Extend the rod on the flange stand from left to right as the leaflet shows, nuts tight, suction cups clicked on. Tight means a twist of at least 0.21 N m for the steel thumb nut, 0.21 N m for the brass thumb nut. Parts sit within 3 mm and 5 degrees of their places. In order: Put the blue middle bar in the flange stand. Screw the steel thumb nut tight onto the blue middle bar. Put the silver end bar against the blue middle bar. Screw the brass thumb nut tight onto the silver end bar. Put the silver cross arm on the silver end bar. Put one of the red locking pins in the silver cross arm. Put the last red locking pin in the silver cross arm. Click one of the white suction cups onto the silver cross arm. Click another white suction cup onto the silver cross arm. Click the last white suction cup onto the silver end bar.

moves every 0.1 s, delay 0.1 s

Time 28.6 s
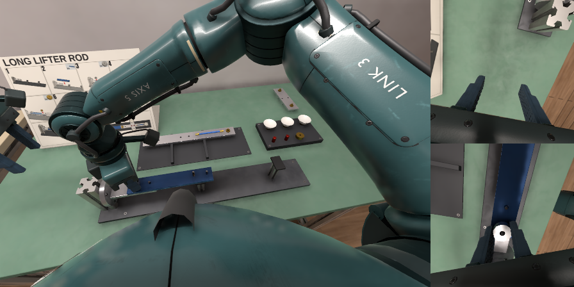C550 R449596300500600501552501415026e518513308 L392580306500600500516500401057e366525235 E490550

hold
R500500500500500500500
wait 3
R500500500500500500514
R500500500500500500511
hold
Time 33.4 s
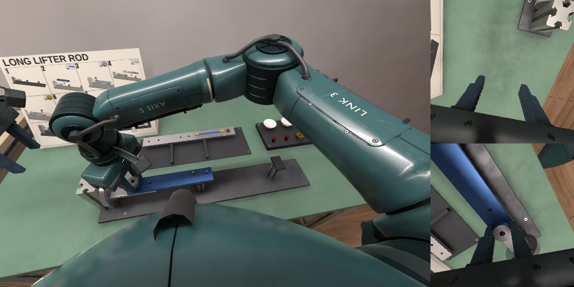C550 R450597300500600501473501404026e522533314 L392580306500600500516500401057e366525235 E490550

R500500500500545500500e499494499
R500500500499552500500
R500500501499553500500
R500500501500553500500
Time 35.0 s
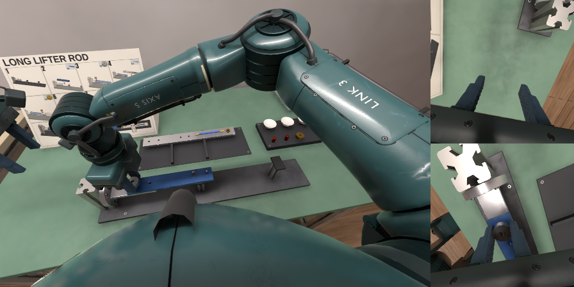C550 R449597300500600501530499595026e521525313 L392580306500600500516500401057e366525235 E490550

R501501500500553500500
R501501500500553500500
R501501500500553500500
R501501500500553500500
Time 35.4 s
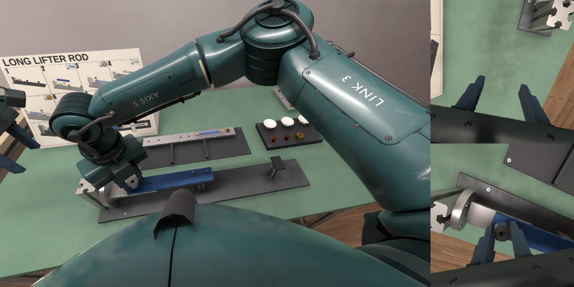C550 R449597300500600501584500554026e520522312 L392580306500600500516500401057e366525235 E490550

R501501500500553500500
R501501500500552500500
R501501500500552500500
R500502500500553500500
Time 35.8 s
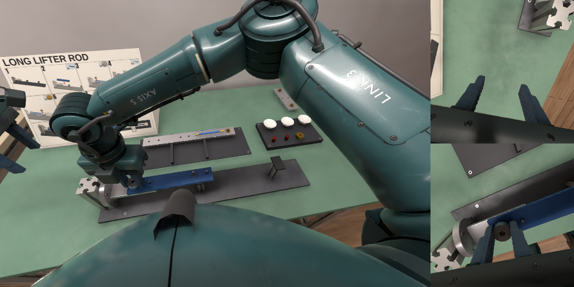C550 R449597300500600501595501470026e519518311 L392580306500600500516500401057e366525235 E490550

R500502500500553500500
R500502500500553500500
R500502500500545500500
R500502500500524500500
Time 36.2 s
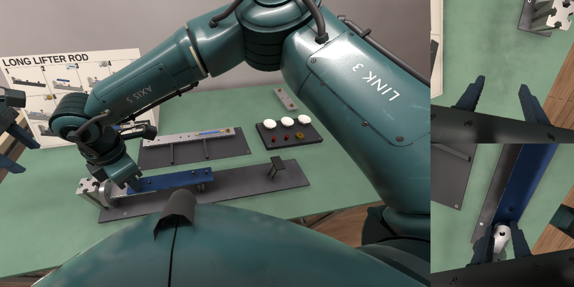C550 R449597300500600501558501418026e518514309 L392580306500600500516500401057e366525235 E490550

R500502500500507500500
hold
hold
R500500500500500500500
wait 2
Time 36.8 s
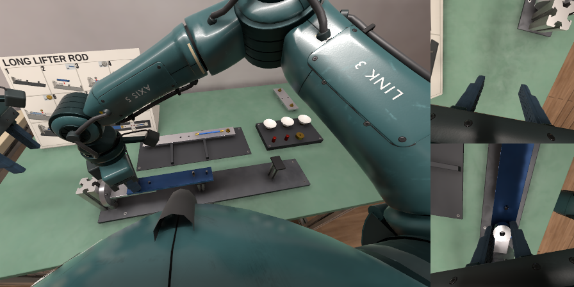C550 R449597300500600501552501415026e518514308 L392580306500600500516500401057e366525235 E490550

hold
R500500500500500500515
R500500500500500500511
hold
hold
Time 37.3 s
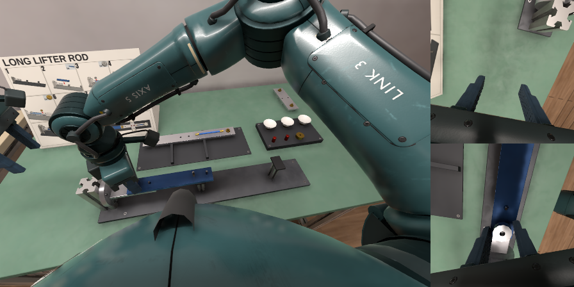C550 R449597300500600501552501415037e518514308 L392580306500600500516500401057e366525235 E490550

R500500500500494500500
R500501500500475500500
R500501500500457500500
R500501500500449500500
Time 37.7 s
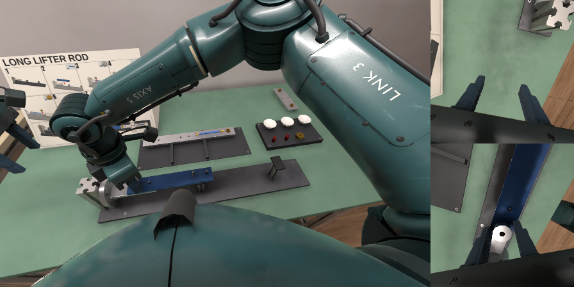C550 R449597300500600501583501445037e519516309 L392580306500600500516500401057e366525235 E490550

R500500500500448500500
R500500500500447500500
R500500500500447500500
R500500500500447500500
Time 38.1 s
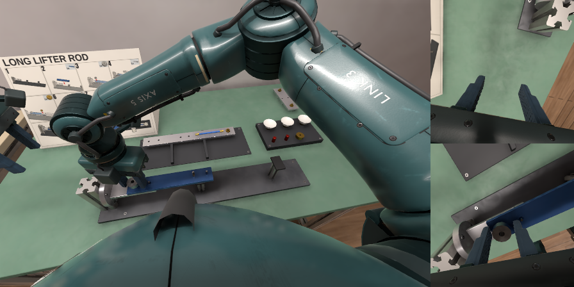C550 R450597300500600501598500520037e520520311 L392580306500600500516500401057e366525235 E490550

R500500500500448500500
R500500500501448500500
R499500500500447500500
R500500500500447500500
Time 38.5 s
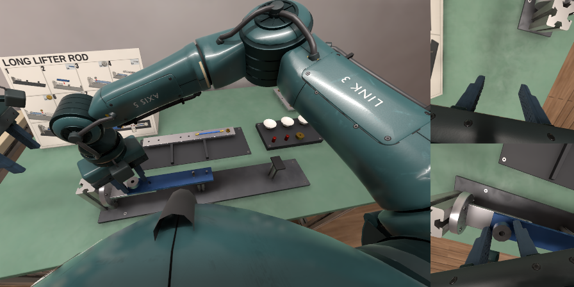C550 R450597300500600501563499578037e520524312 L392580306500600500516500401057e366525235 E490550

R500500500500448500500
R500500500500447500500
R500500500500447500500
R500500500500448500500
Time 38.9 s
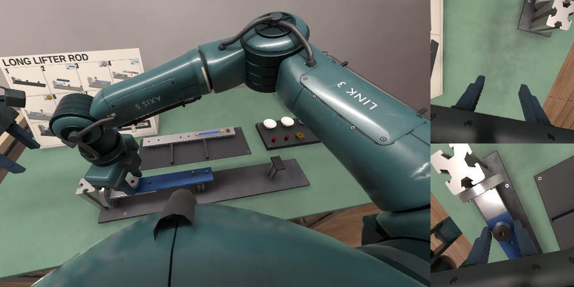C550 R450597300500600501480499598037e521527313 L392580306500600500516500401057e366525235 E490550

R500500500500448500500
R500500500500447500500
R500500500500447500500
R500500500500447500500
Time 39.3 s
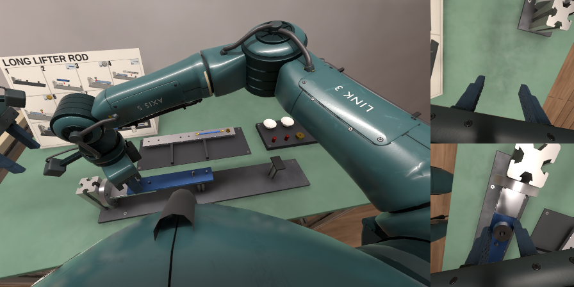C550 R450597300500600501422499563037e522529314 L392580306500600500516500401057e366525235 E490550

R500500500500447500500
R500500500500448500500
R500500500500448500500
R500500500500447500500
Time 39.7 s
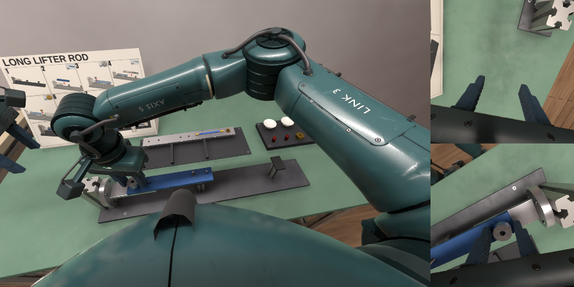C550 R450597300500600501402500480037e522531314 L392580306500600500516500401057e366525235 E490550

R500500500500447500500
R500500500501448500500
R500500500501447500500
R500500500500447499500
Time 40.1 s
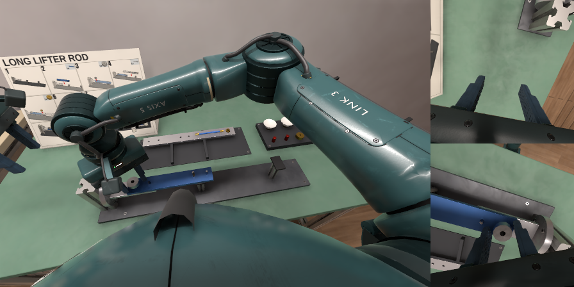C550 R450597300500600501445501416037e522532314 L392580306500600500516500401057e366525235 E490550

R500500500500453499500
R500500500500471500500
hold
hold
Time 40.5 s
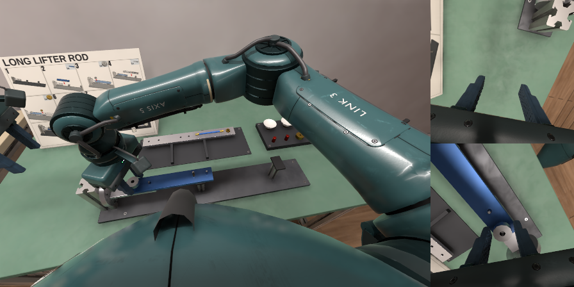C550 R450597300500600501477501403037e522533314 L392580306500600500516500401057e366525235 E490550

R500500500500501500463
hold
R500500500500500500500
hold
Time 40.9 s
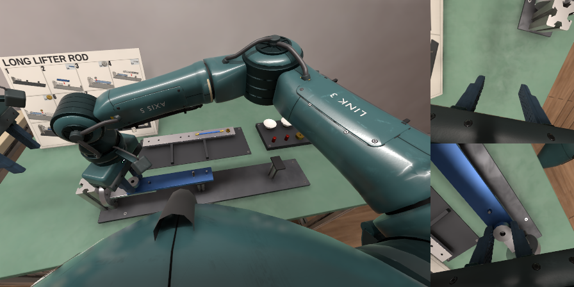C550 R450597300500600501477501403026e522533314 L392580306500600500516500401057e366525235 E490550

hold
R500500500500514500500
R500500500500535500500
R500500500500548500500
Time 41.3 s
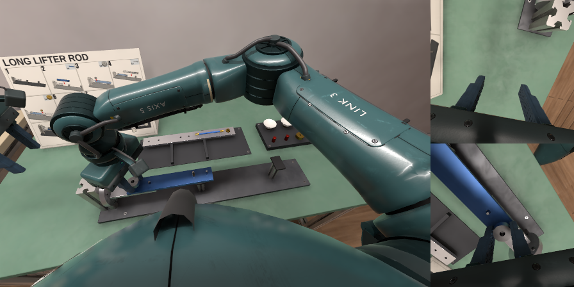C550 R450597300500600501446501416026e522533314 L392580306500600500516500401057e366525235 E490550

R500500501500552500500e499493499
R500500501500553500500
R500500501500553500500
R500500501500553500500
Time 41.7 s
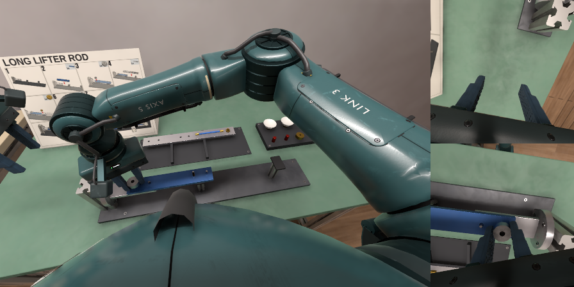C550 R450597300500600501402500478026e522531314 L392580306500600500516500401057e366525235 E490550

R500500501500553500500
R500500501500553500500
R500501501500553500500
R500501501500553500500
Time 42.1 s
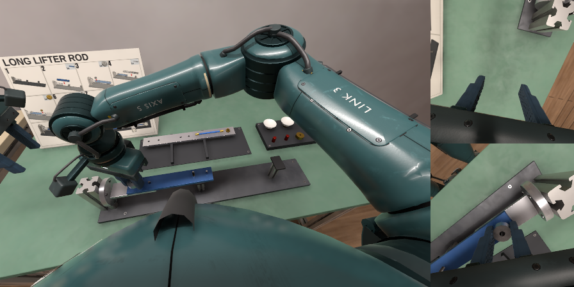C550 R449597300500600501416500554026e521529314 L392580306500600500516500401057e366525235 E490550

R501501501500553500500
R501501501500553500500
R501501500500553500500
R501501500500552500500
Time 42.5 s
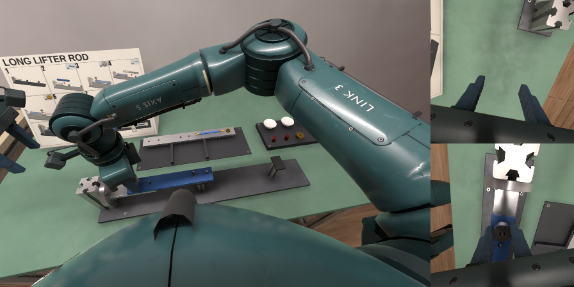C550 R450597300500600501469499595026e521528313 L392580306500600500516500401057e366525235 E490550

R501501500500552500500
R501501500500553500500
R501501500500553500500
R501501500500553500500e500490498
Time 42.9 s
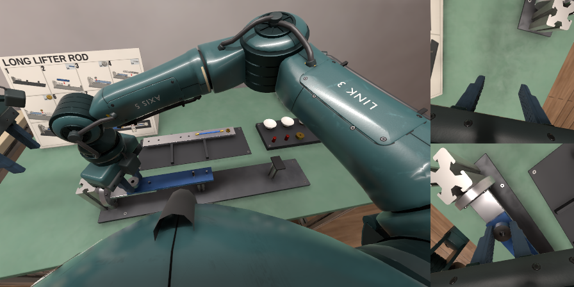C550 R449597300500600501545499589026e521525313 L392580306500600500516500401057e366525235 E490550

R501501500500553500500
R501501500500553500500
R501501500500552500500
R501501500500552500500
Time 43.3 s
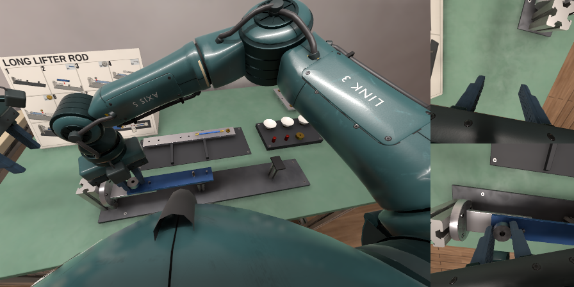C550 R449597300500600501595500531026e520522312 L392580306500600500516500401057e366525235 E490550

R501501500500553500500
R500501500500553500500
R500502500500553500500
R500502500500553500500
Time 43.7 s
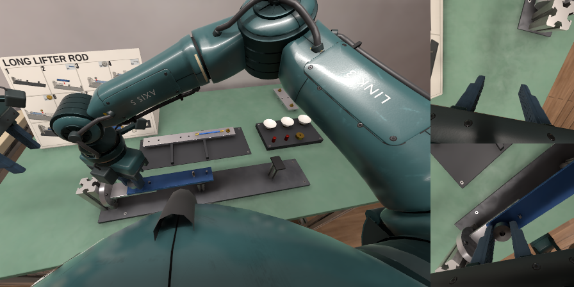C550 R449597300500600501589500455026e519518310 L392580306500600500516500401057e366525235 E490550

R500502500500552500500
R500502500500539500500
R500502500500518500500
hold
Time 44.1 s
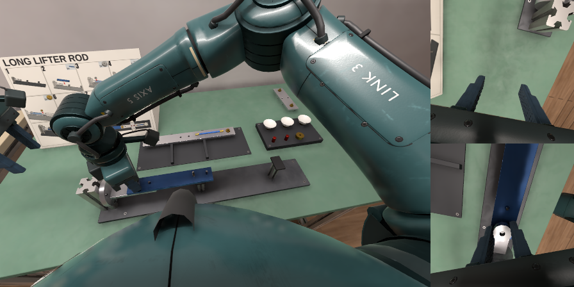C550 R449597300500600501552501415026e518515309 L392580306500600500516500401057e366525235 E490550

hold
R500500500500500500500
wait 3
R500500500500499500515
R500500500500500500511
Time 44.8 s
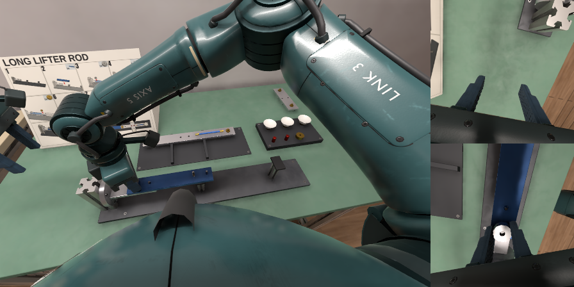C550 R449597300500600501552501415032e518515309 L392580306500600500516500401057e366525235 E490550

R500500500500500500500
hold
hold
hold
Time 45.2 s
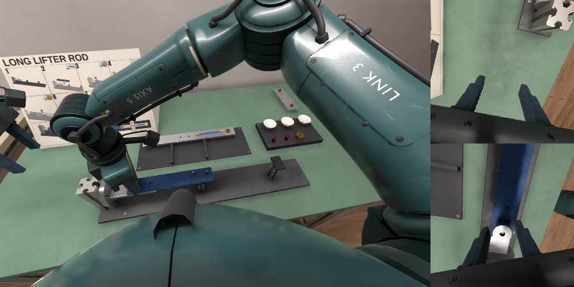C550 R449597300500600501552501415040e518515309 L392580306500600500516500401057e366525235 E490550

hold
hold
R500500500500497500500
R500501500500480500500
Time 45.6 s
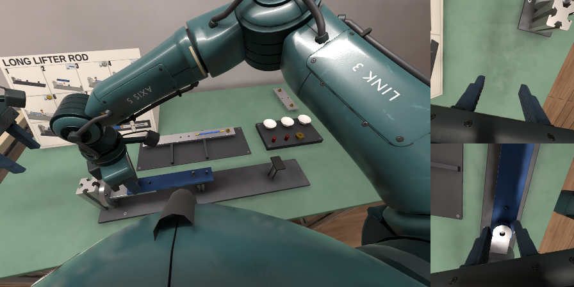C550 R449597300500600501553501415037e518515309 L392580306500600500516500401057e366525235 E490550

R500501500500460500500
R500501500500450500500
R500501500500448500500
R500500500500447500500
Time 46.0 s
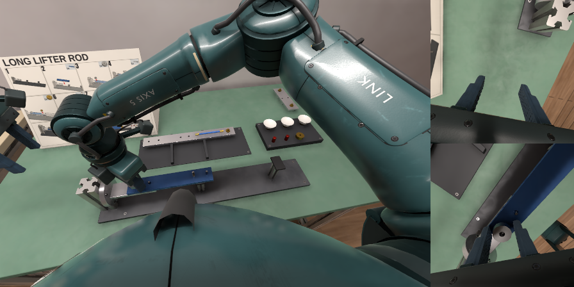C550 R449598300500600501594500467037e519519311 L392580306500600500516500401057e366525235 E490550

R500500500500447500500
R500500500500448500500
R500500500500448500500
R500500500500447500500
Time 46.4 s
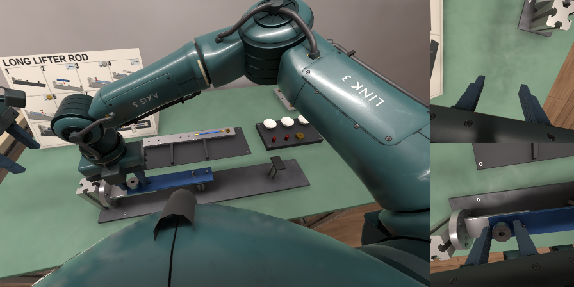C550 R450598300500600501590499543037e520523312 L392580306500600500516500401057e366525235 E490550

R500500500500447500500
R500500500500447500500
R500500500500447501500
R500500500500448501500
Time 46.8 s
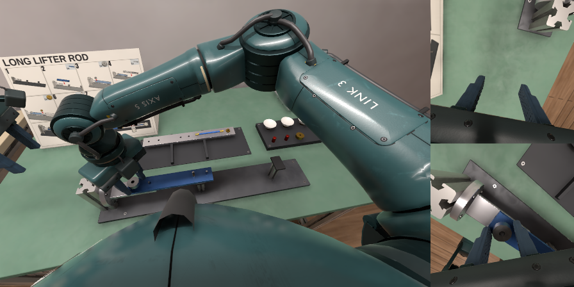C550 R450598300500600501533499595037e521526313 L392580306500600500516500401057e366525235 E490550

R500500500500448500500
R500500500500447500500
R500500500500447500500
R500500500500447500500
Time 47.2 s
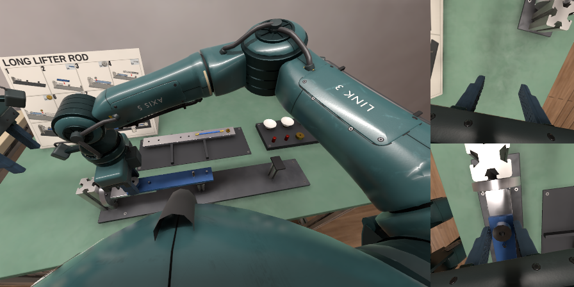C550 R450598300500600501448500585037e521529314 L392580306500600500516500401057e366525235 E490550

R500500500500448500500
R500500500500448500500
R500500500500447500500
R500500500500447500500
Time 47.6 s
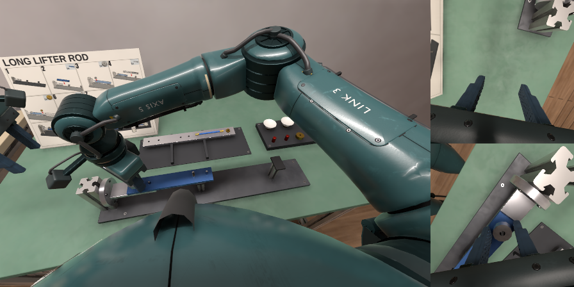C550 R450598300500600501403500523037e522531314 L392580306500600500516500401057e366525235 E490550

R500500500500447500500
R500500500501447500500
R500500500501450500500
R500500500500467500500
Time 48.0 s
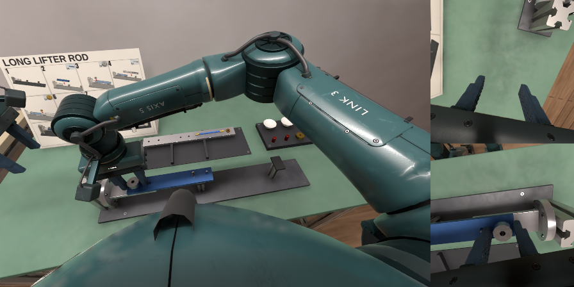C550 R450598300500600501412501452037e522532314 L392580306500600500516500401057e366525235 E490550

hold
R500500500500498500500
hold
R500500500500500500463
hold
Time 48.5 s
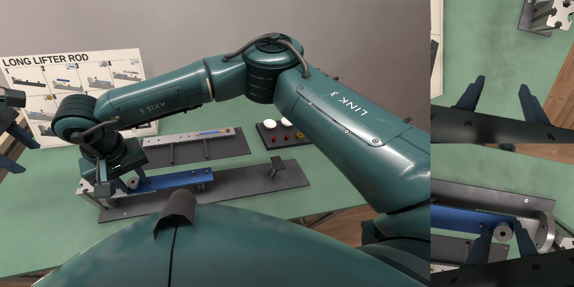C550 R450598300500600501415501448037e522532314 L392580306500600500516500401057e366525235 E490550

hold
hold
R500500500500503500500
R500500500500520500500
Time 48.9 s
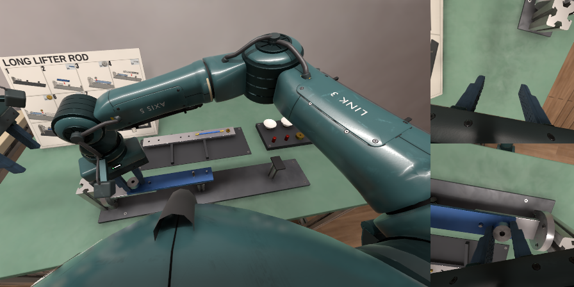C550 R450598300500600501414500449026e522532314 L392580306500600500516500401057e366525235 E490550

R500500500500540500500
R500500500500550500500e499494499
R500500500500552500500
R500500500500553500500
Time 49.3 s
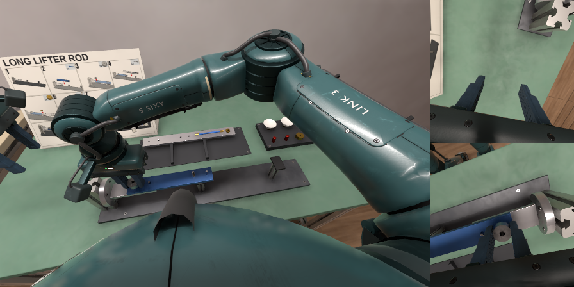C550 R450598300500600501403500523026e522531314 L392580306500600500516500401057e366525235 E490550

R500500500500553500500
R500500500500553500500
R500500500500553500500
R500500500500553500500
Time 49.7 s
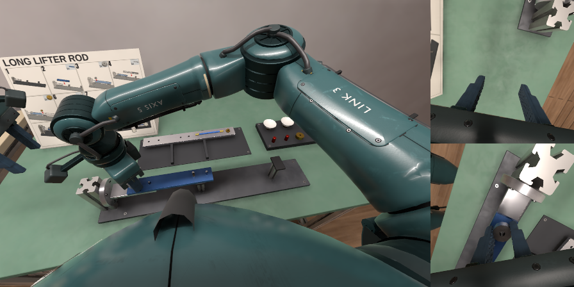C550 R450598300500600501448499585026e521529314 L392580306500600500516500401057e366525235 E490550

R500500500500552500500
R500500500500552501500e500493499
R500500500500553501500
R500500500500553500500
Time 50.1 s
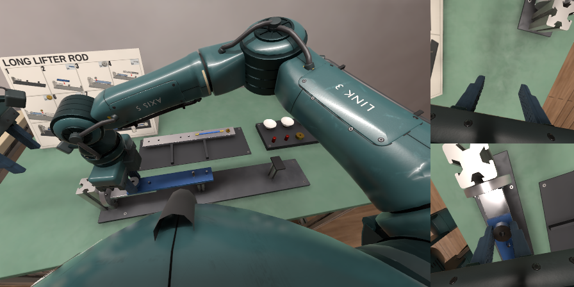C550 R450598300500600501523499597026e521527313 L392580306500600500516500401057e366525235 E490550

R500500500500553500500
R500501500500553500500
R500501500500552500500
R500501500500553500500
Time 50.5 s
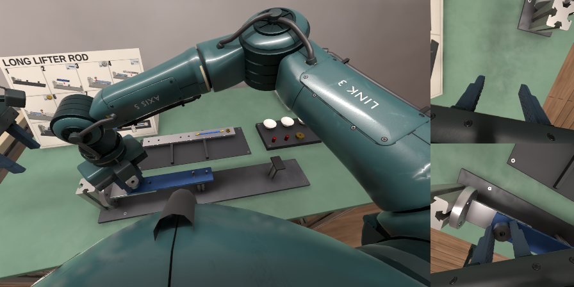C550 R449598300500600501579499561026e520524312 L392580306500600500516500401057e366525235 E490550

R500501500500553500500
R500501500500553500500
R500501500500552500500e498489496
R500501500500552500500
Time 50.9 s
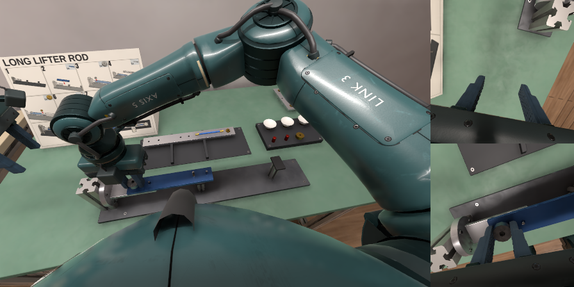C550 R449598300500600501599500487026e519521311 L392580306500600500516500401057e366525235 E490550

R500501500500553500500
R500501500501553500500
R500501500501550500500
R500501500500533500500
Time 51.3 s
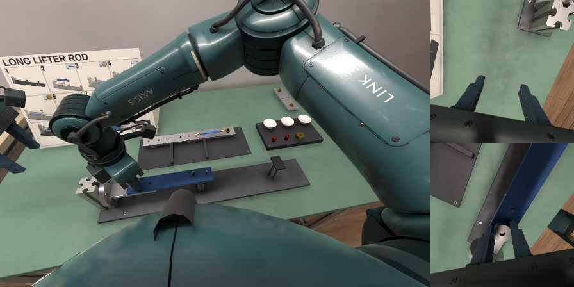C550 R449597300500600501557501418026e518516309 L392580306500600500516500401057e366525235 E490550

R500501500500513500500
hold
hold
R500501500500499500515
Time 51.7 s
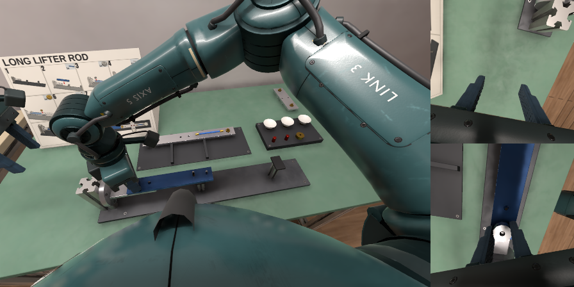C550 R449597300500600501552501415026e518516309 L392580306500600500516500401057e366525235 E490550

R500501500500499500511
hold
R500500500
R500500500500498500500
